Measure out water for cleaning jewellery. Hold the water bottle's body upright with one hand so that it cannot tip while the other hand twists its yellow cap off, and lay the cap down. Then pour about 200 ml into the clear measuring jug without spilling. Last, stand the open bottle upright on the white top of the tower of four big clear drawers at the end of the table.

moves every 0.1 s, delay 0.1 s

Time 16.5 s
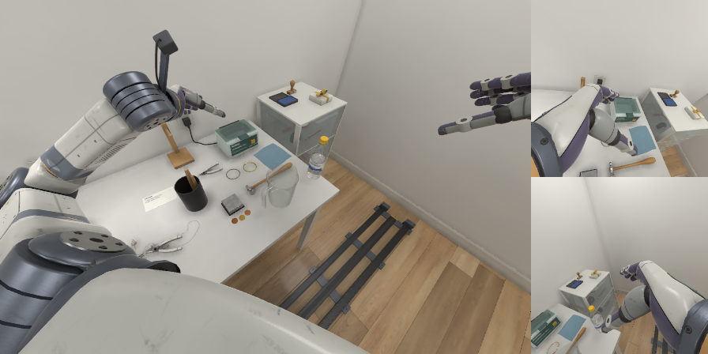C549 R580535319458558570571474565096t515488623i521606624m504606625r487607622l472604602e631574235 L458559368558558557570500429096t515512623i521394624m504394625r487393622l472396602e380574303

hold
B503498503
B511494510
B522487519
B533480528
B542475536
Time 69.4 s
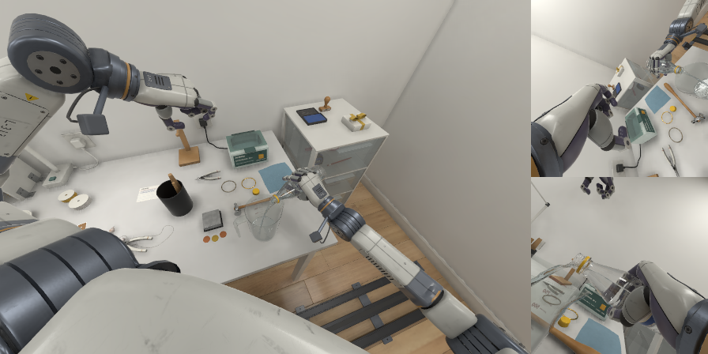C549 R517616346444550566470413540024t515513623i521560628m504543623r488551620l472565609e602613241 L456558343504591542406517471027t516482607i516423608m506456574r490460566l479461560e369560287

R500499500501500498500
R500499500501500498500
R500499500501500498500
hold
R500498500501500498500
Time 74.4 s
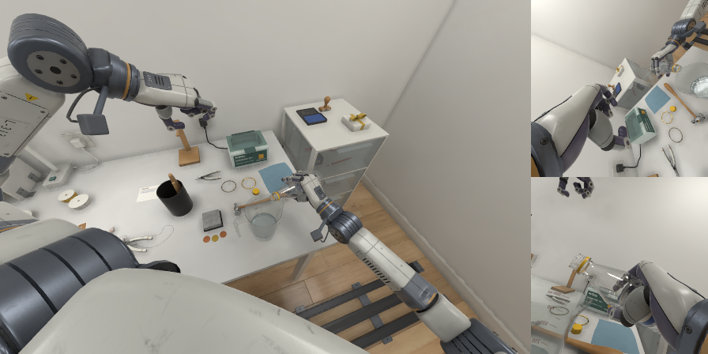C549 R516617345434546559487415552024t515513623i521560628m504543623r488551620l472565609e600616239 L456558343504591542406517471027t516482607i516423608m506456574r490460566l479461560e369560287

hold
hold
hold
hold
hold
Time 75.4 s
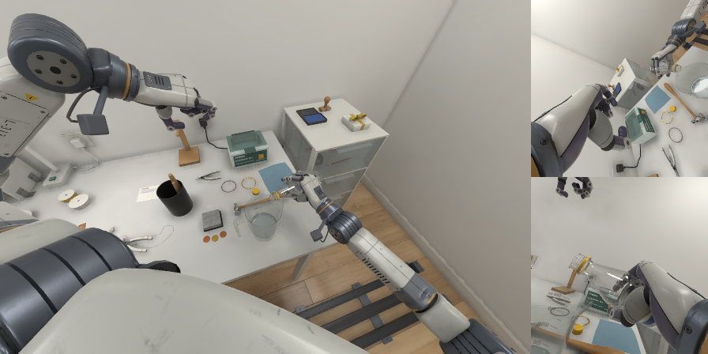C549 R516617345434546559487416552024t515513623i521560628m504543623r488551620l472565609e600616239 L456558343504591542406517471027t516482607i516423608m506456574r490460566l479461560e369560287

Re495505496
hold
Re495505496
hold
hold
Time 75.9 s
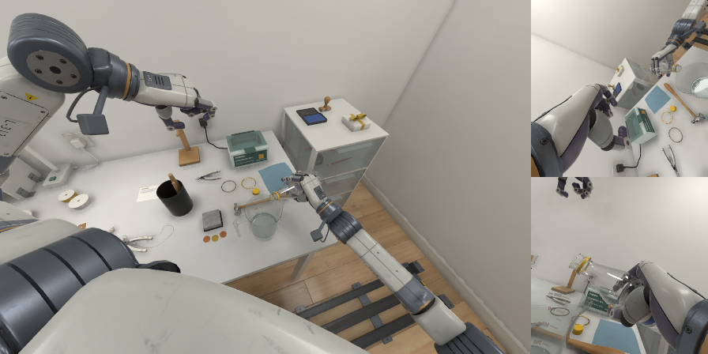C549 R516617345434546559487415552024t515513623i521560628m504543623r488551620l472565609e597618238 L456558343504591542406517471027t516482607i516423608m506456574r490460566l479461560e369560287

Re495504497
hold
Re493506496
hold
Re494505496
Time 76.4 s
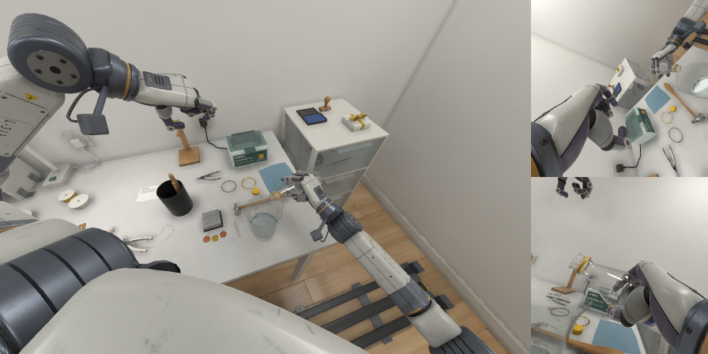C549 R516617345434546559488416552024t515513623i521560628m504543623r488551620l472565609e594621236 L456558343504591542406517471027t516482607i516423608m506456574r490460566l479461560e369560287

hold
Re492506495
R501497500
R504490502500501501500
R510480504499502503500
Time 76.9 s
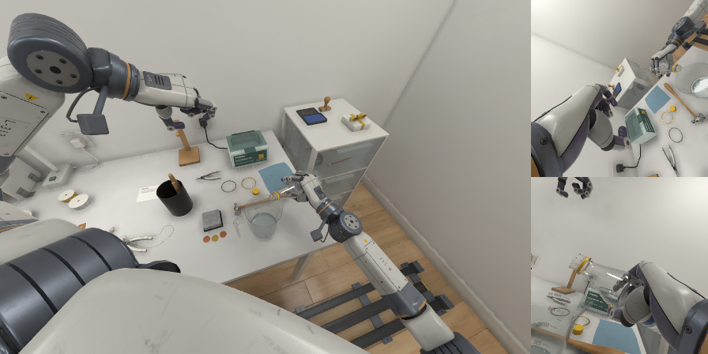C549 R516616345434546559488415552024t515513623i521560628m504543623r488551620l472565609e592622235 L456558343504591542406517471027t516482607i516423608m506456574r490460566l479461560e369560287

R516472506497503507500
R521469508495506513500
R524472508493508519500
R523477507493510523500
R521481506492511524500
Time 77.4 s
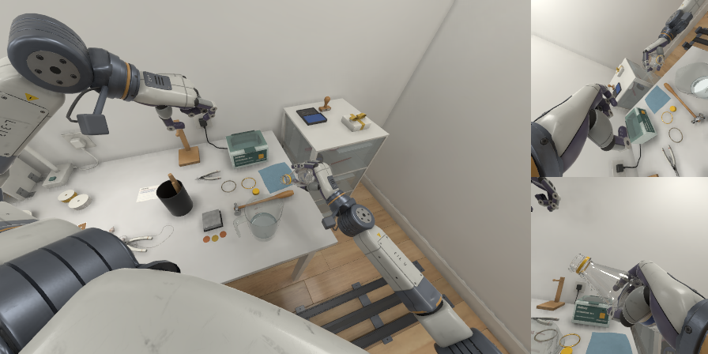C549 R526602349430536562512420559024t515513623i521560628m504543623r488551620l472565609e595620234 L456558343504591542406517471027t516482607i516423608m506456574r490460566l479461560e369560287

R518485505492511524500
R516488505492511524500e478514491
R514489505492511524500
R513488505492511524500
R513488506492510524500
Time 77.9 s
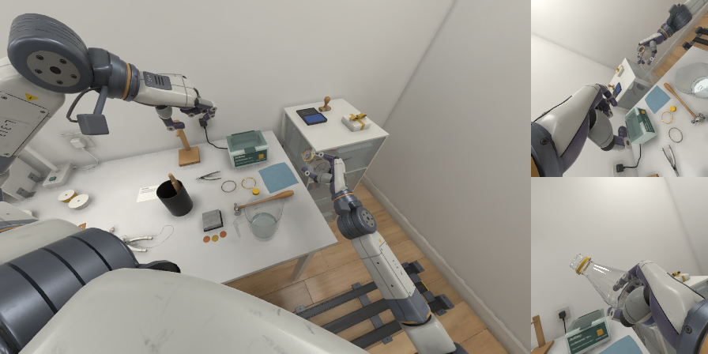C549 R534595352432517571550441563024t514513623i521560628m504543623r488551620l472565609e587626231 L456558343504591542406517471027t516482607i516423608m506456574r490460566l479461560e369560287

R513488507492510524500
R515486509492511524500
R519485512492511523500
R526483517493510521500e488498520
R535482522494508517500e505491525
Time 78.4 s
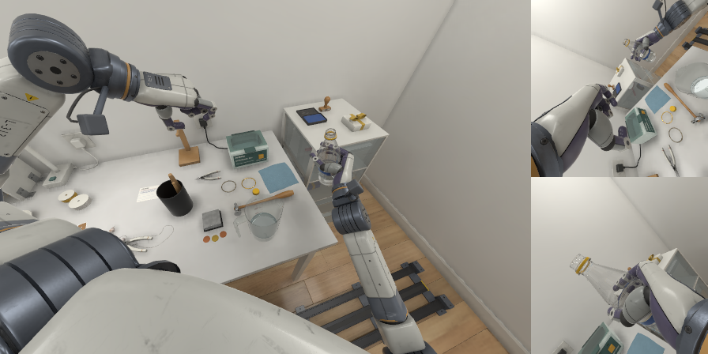C549 R544587357444499583581482555024t514513623i521560628m504543623r488551620l472565609e572630236 L456558343504591542406517471027t516482607i516423608m506456574r490460566l479461560e369560287

R540485524496505511500e521486524
R540489522498502505500e528484519
R533493517e525486513
R524496512e518490508
R515498508e511493505
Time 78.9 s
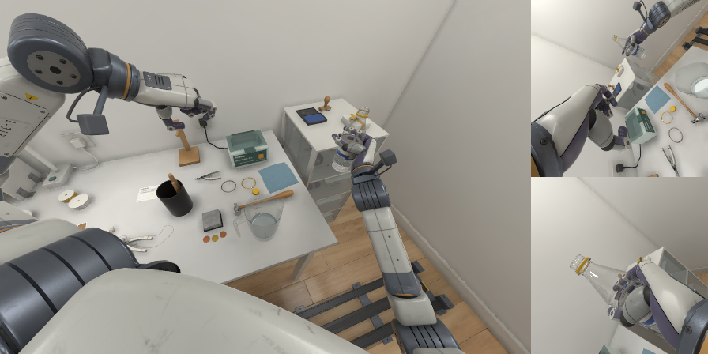C549 R561581367449495586586497551024t514513623i521560628m504543623r488551620l472565609e581624244 L456558343504591542406517471027t516482607i516423608m506456574r490460566l479461560e368560287

Re505496502
R502500501
hold
hold
hold
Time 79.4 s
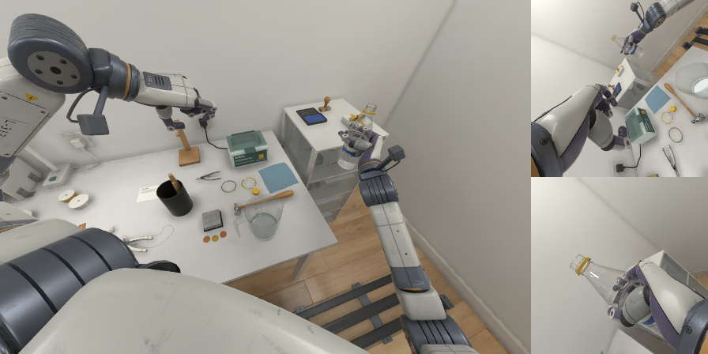C549 R565581370449495586586496551024t514513623i521560628m504543623r488551620l472565609e585622245 L456558343504591542406517471027t516482607i516423608m506456574r490460566l479461560e369560287

R499500500 B503496504
B510488512
B518479521
R504502501499500501500 B525470528
B531462536
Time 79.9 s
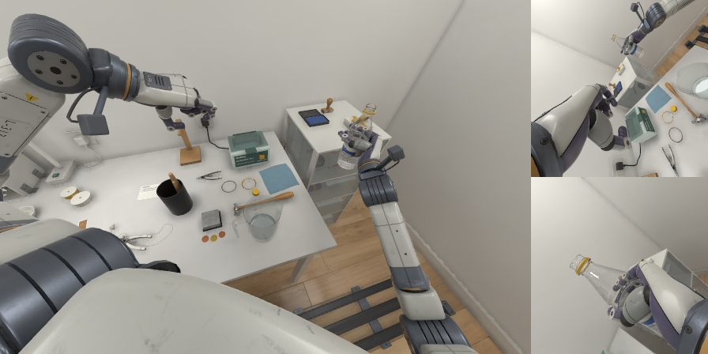C548 R565580370449496586586496551024t514513623i521560628m504543623r488551620l472565609e587623247 L456558343504591542406518471027t516482607i516423608m506456574r490460566l479461560e371560286

B534456542
B536450546
B536446547
B535444548
R501500500 B531446547
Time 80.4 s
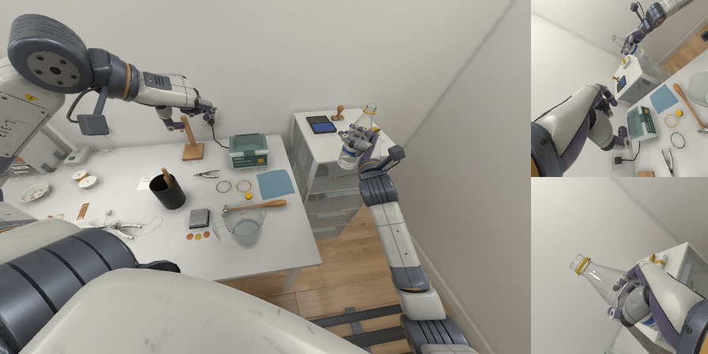C549 R565581370449496586586497551024t514513623i521560628m504543623r488551620l472565609e585623245 L456558343504591542406518471027t516482607i516423608m506456574r490460566l479461560e369560287

B527449544
B523453539
B517461532
B512470525
B508480516
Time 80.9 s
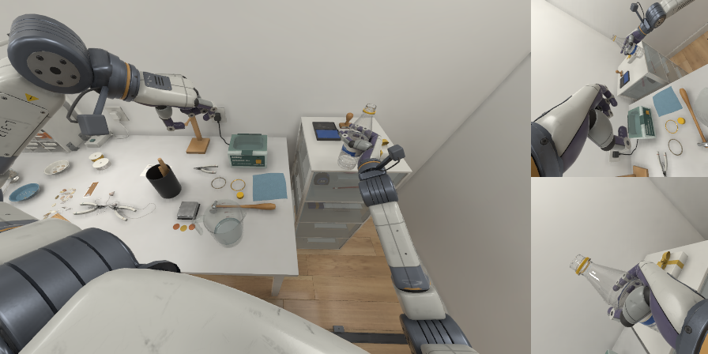C549 R565581370449495586586497551024t514513623i521560628m504543623r488551620l472565609e585622246 L456558343504591542406517471027t516482607i516423608m506456574r490460566l479461560e369560286

B504491507
hold
hold
hold
hold
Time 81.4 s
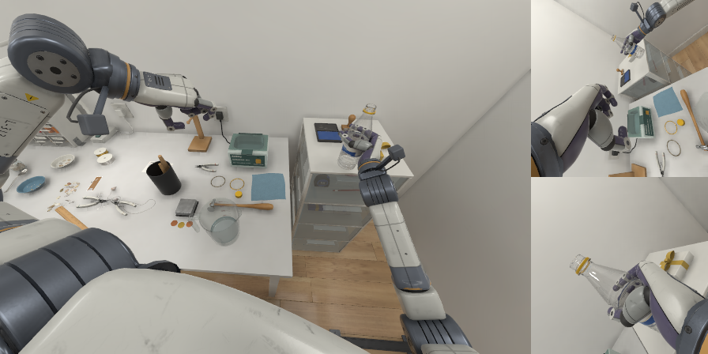C549 R565581370449496586586497551024t514513623i521560628m504543623r488551620l472565609e585622245 L456558343504591542406517471027t516482607i516423608m506456574r490460566l479461560e369560287

hold
hold
hold
R499499507
R500500516t505534493m501495498l500499500
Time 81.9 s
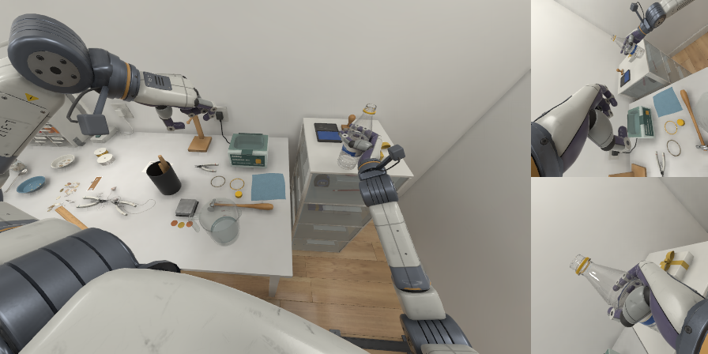C549 R565581370449496586586497551024t514513623i521560628m504543623r488551620l472565609e584622245 L456558343504591542406517471027t516482607i516423608m506456574r490460566l479461560e369560287

R499500527500500501500
R499501534
R499502539500500502500
R499507539e487487529
R499517532
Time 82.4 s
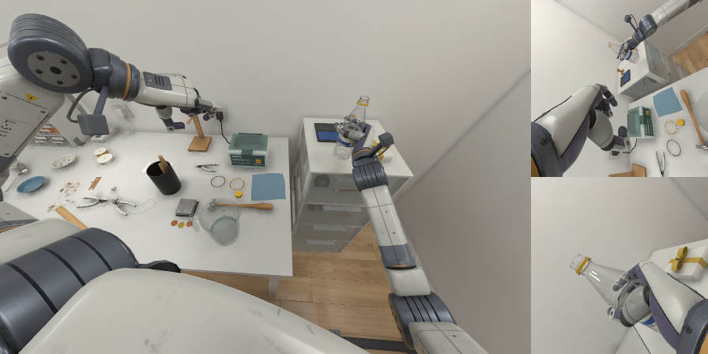C549 R564581386449494586586499551024t514513623i521560628m503543623r488551620l472564609e578617259 L456558343504591542406517471027t516482607i516423608m506456574r490460566l479461560e369560287

R500526522
R500527511
R500522504
R500514500m502494496l501499500
R500509500
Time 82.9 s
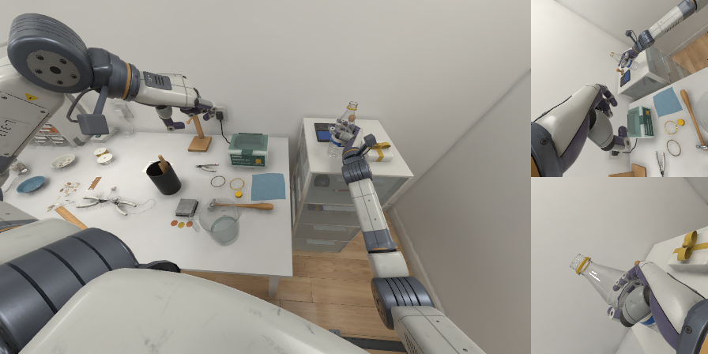C549 R564592394449494586586499551024t514513623i521560628m503543623r488551620l472564609e572618261 L456558343504591542406517471027t516482607i516423608m506456574r490460566l479461560e369560287

R500507500
R500507500
R500506500
R500505500
R500503500
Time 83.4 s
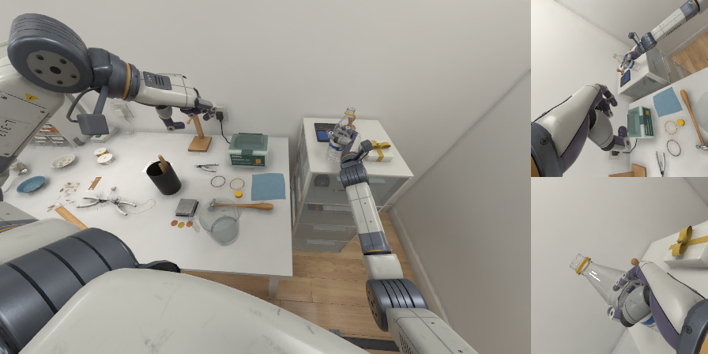C549 R564596394449494586586499551024t514513623i521560627m504543623r488551620l473563609e569619261 L456558343504591542406517471027t516482607i516423608m506456574r490460566l479461560e369560287

hold
hold
R500503500500500501500t503526496i499477492m501496498
Rt501509499i500492498m501499499
Rt500499500i499501500m500501500r500501500l500501500
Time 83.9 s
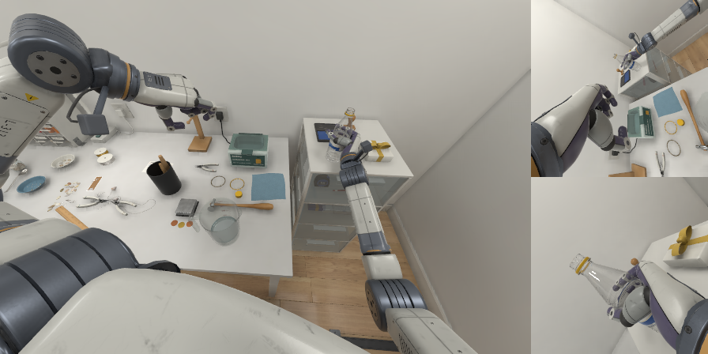C548 R564596394449494586586499551024t515513623i522560627m504543623r488551620l473563609e569619261 L456558343504591542406517471027t516482607i516423608m506456574r490460566l479461560e369560287

R500502501t499497500i498503500m500503500r500503500l500503500
Rt499495499i499503499m499504499r500506500l500505500
Rt499487500i499521497m496530500r499520502l500515500
Rt499477499i499533495m498550500r499534502l499530497
Rt500476497i499538496m501550501r500542501l499532494
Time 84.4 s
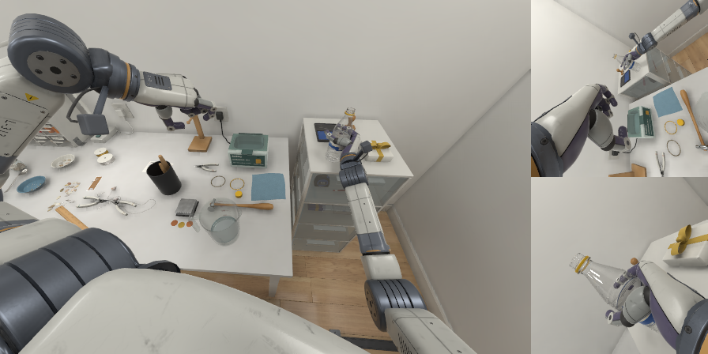C549 R564597394449494586586499551054t515501623i521577626m501563624r487566621l473576609e569619261 L456558343504591542406517471027t516482607i516423608m506456574r490460566l479461560e369560287

Rt500487498i500520499m501527501r499533500l500521494
Rt500499500i500505500m503514500r501519499
Rt500504502i500501500m502506500l500503498
Rt500504502
Ri500502500
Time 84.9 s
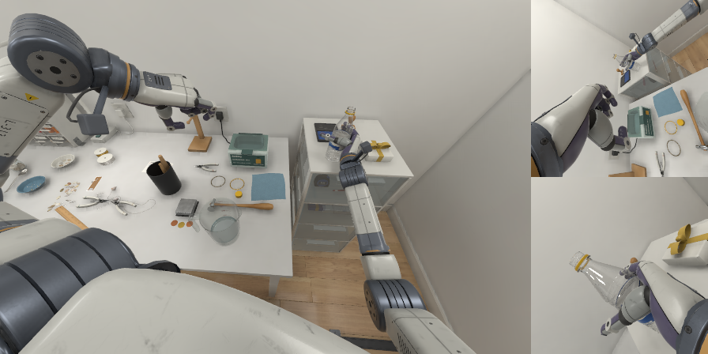C549 R564597394449494586586499551096t515485622i521604624m503606625r488606622l472603603e568619261 L456558343504591542406517471027t516482607i516423608m506456574r490460566l479461560e369560287

hold
R501500499
R504499493l500499501
R508499486
R514499477l501500500
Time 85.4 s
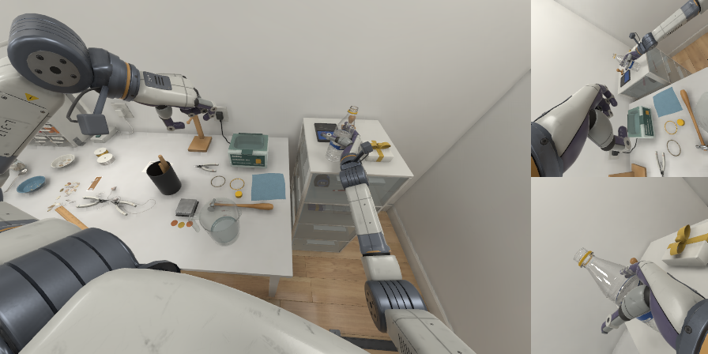C549 R565596393449494586586499551096t515487623i521606624m504606625r488607622l472604602e569620260 L456558343504591542406517471027t516482607i516423608m506456574r490460566l479461560e369560287

R519498469l500501500e531506472
R523496462e537505466
R525493459e537503463
R523484461e536498466
R520473465e536492473
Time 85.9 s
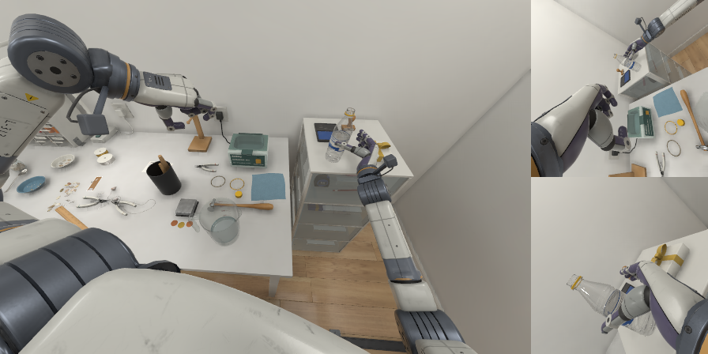C549 R576594375449494586586500551096t515487623i521606624m504607625r488607622l472605602e588622241 L456558343504591542406517471027t516482607i516423608m506456574r490460566l479461560e369560287

R516467472e534488481
R512468479e528486488
R509474486e521488494
R506482491e514491496
R503491496e507496498
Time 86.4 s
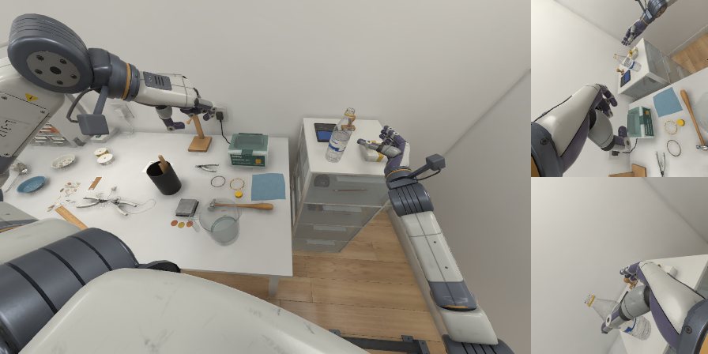C549 R583579363449494586586499551096t515487623i521606624m504607625r488607622l472605602e601617235 L456558343504591542406517471027t516482607i516423608m506456574r490460566l479461560e369560287

Re502498500
hold
R500500500
hold
hold
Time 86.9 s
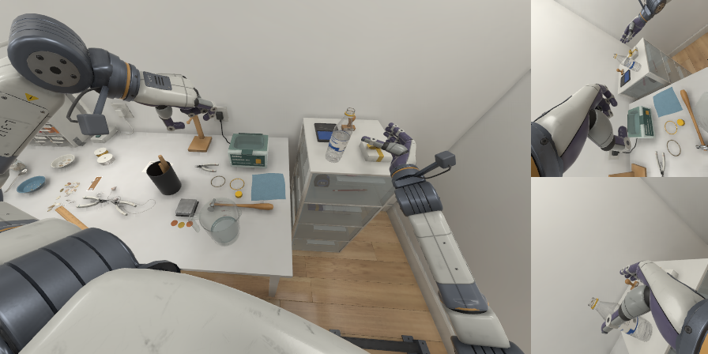C549 R583578362449494586586499551096t515487623i521606624m504607625r488607622l472605602e601616235 L456558343504591542406517471027t516482607i516423608m506456574r490460566l479461560e369560287

hold
hold
hold
hold
hold
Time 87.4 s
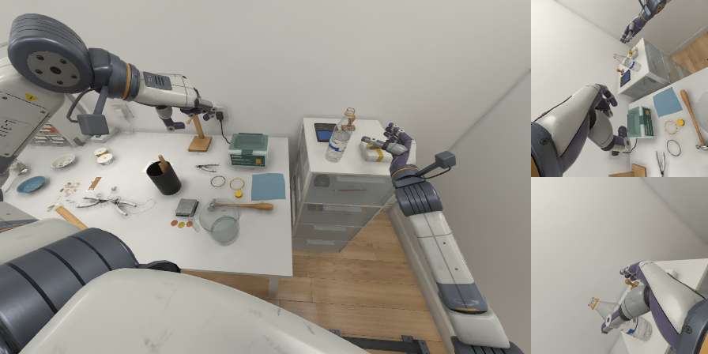C549 R583578362449494586586499551096t515487623i521606624m504607625r488607622l472605602e601616235 L456558343504591542406517471027t516482607i516423608m506456574r490460566l479461560e369560287

hold
hold
hold
hold
hold
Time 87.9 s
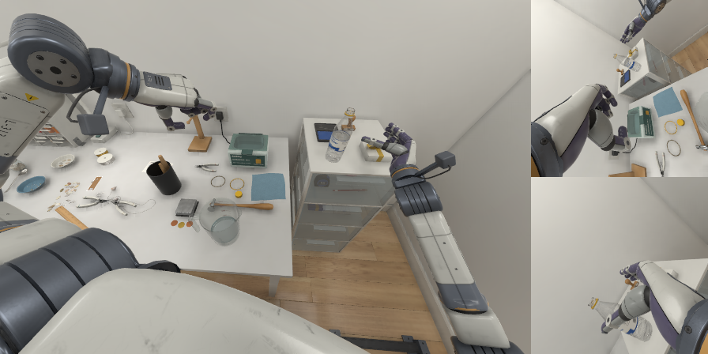C549 R583578362449494586586499551096t515487623i521606624m504607625r488607622l472605602e601616235 L456558343504591542406517471027t516482607i516423608m506456574r490460566l479461560e369560287

hold
hold
hold
hold
hold
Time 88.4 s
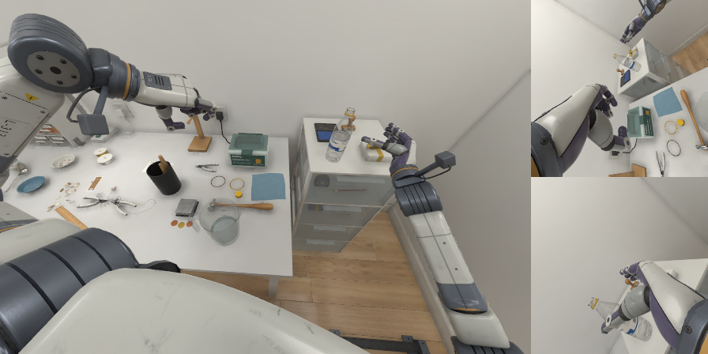C549 R583578362449494586586499551096t515487623i521606624m504607625r488607622l472605602e601616235 L456558343504591542406517471027t516482607i516423608m506456574r490460566l479461560e369560287

done
